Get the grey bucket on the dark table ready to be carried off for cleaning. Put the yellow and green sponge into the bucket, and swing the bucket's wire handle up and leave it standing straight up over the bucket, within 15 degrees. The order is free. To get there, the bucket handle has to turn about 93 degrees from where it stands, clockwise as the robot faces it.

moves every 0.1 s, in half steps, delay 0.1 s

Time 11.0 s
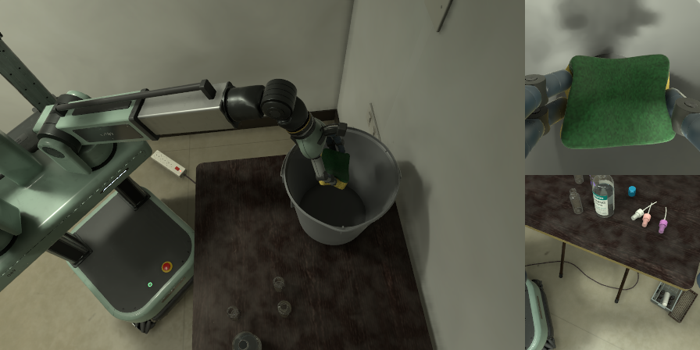C563 R396682213567564537550497413126t500425646i512574647m488574647e346650212 L527694356547588490478500402066t500545646i512463647m488461647e475648367

L489620500505500526500t500494500
L487632501505500528500i500504499
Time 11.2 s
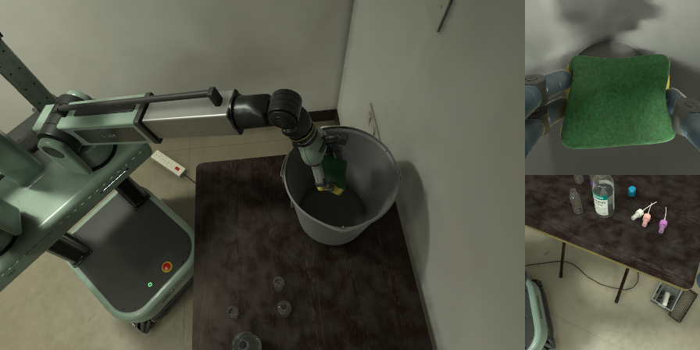C563 R396682213567564537550497413126t500425646i512574647m488574647e346650212 L526701356543590491478500402066t500545646i512463647m488461647e476651367

L487636501506500530500m500506499
L487638501506500530500
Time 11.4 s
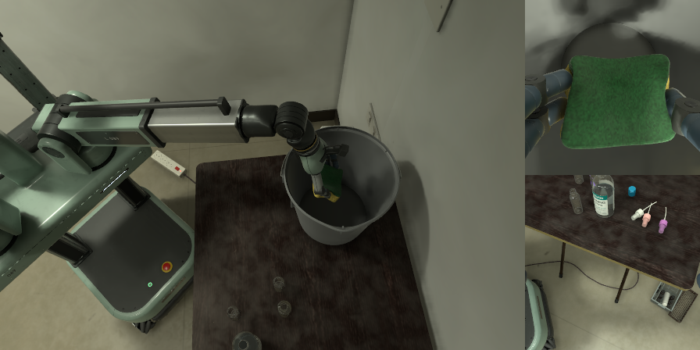C563 R396682213567564537550497413126t500425646i512574647m488574647e346650212 L525715356533594492478500402065t500544646i512463647m488461647e481662366

L487636501506500530500
L487632501506500530500i500503500m500505500
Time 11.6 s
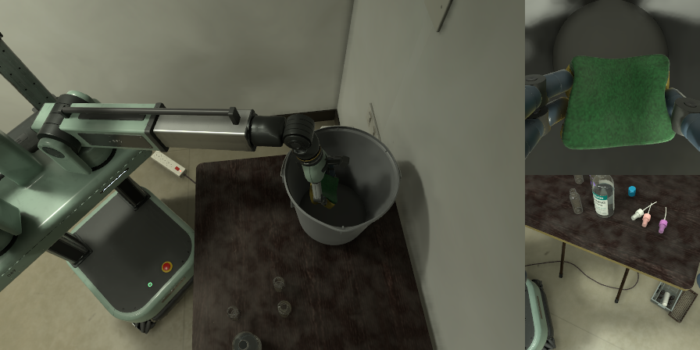C563 R396682213567564537550497413126t500425646i512574647m488574647e346650212 L524726356525597494478500402065t500544646i512463646m488462647e484670365

L489620503505500526500t500495500i500502500m500504500
L490604501505500523500
